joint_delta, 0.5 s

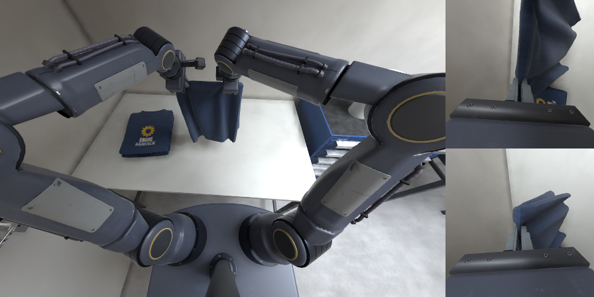R joints -20 25 25 86 -58 63 -29, 540 -25 1255, 64 0 -77, -77 4 -64, 7. L joints -18 12 5 92 -38 48 -59, 548 138 1254, 64 -7 -77, -77 4 -64, 6. Torso joints 588. Base. Head 0 57. Camera 42 0 1588, 54 0 -84, 0 -100 0

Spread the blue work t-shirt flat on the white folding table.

R500498500501500500501498 L499500501501499500500498 B526640564
